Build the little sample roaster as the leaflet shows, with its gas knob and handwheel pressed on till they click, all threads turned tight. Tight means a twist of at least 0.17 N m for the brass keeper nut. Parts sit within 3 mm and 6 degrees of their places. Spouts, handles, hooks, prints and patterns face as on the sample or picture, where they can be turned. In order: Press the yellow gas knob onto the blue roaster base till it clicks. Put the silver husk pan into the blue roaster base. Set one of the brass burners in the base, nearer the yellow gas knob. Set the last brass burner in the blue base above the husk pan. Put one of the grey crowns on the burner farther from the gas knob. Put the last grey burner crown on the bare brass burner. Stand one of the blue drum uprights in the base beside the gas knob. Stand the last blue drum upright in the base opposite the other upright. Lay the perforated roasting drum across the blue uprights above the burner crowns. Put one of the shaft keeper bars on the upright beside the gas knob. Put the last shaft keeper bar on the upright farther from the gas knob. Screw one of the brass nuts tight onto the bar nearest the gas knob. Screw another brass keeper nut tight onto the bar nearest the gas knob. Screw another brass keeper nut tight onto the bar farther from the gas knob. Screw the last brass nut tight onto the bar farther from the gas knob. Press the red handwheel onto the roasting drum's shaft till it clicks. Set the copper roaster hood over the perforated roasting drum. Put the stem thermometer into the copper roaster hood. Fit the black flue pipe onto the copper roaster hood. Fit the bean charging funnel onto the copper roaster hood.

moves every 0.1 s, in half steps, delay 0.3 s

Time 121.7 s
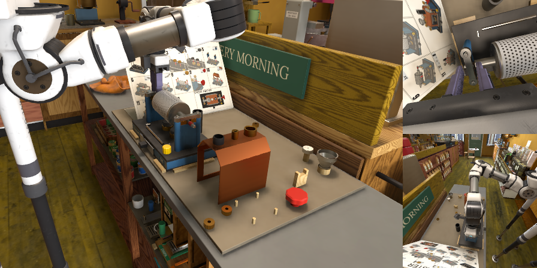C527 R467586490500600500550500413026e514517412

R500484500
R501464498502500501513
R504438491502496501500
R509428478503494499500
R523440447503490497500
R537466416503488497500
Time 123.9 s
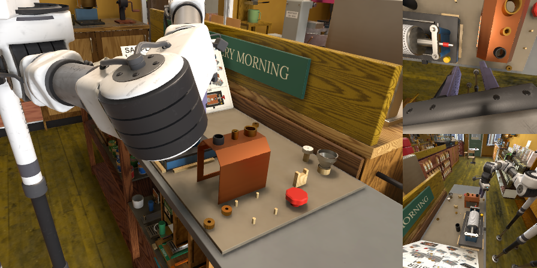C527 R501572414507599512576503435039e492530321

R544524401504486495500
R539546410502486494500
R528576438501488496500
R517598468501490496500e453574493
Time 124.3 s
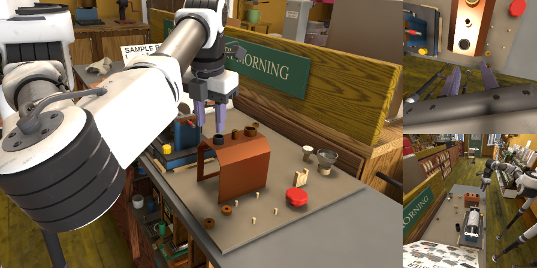C527 R511573393508598516581502441039e472539306

R510612491501492496500e467574502
R511614500e474566505
R516606504499498497500e487554510
R519594505
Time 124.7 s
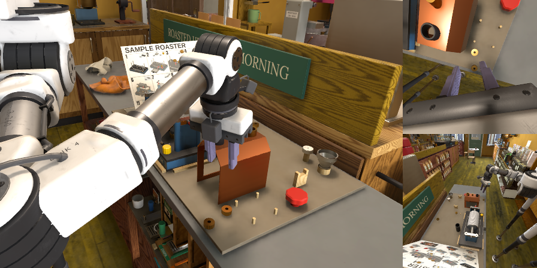C527 R516589382509598518586501448039e459552301

R517572506
R509548504500500500500
R504522501
R500508500
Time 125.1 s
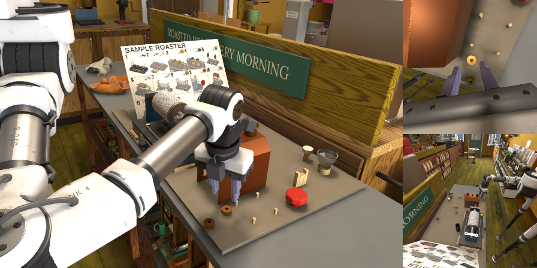C527 R519609383510598518587500450039e455564303

hold
hold
hold
R502512501
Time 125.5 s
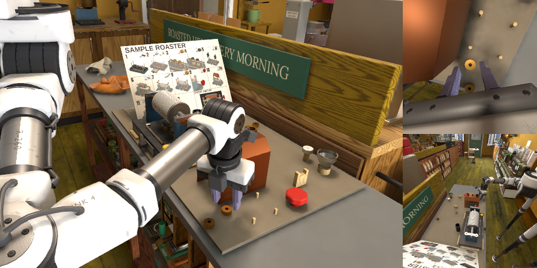C527 R520614384510598518587500450039e455567304

R503524503
R503532503
R503528503
R501518503
hold
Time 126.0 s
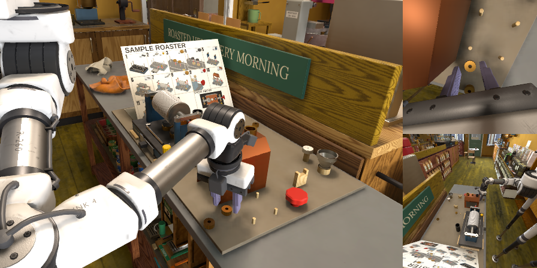C527 R520617384510598518587500450039e455568304

hold
R500500500500500500461
hold
hold
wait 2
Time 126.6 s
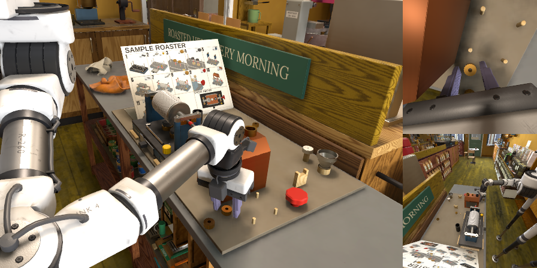C527 R520620385510598518587500450039e455569305

hold
hold
hold
R499484497
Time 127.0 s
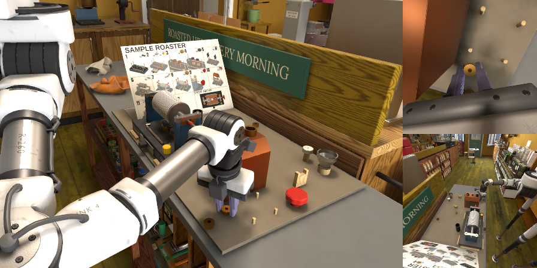C527 R520620385510598518587500450023e455569305

R499464497500498500500
R499438497498488499500e513472494
R498418499496476500500e524458492
R496400499494464500500e533442493
R496392499494456500500e534430494
R494388504494450500500e542432503
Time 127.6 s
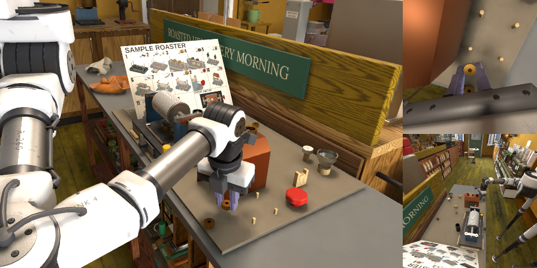C527 R520615384510598518587500451023e456566304

R491392512493444502500
R483408528493438502500
R475426542495434502500e551430518
R468452556495434502500
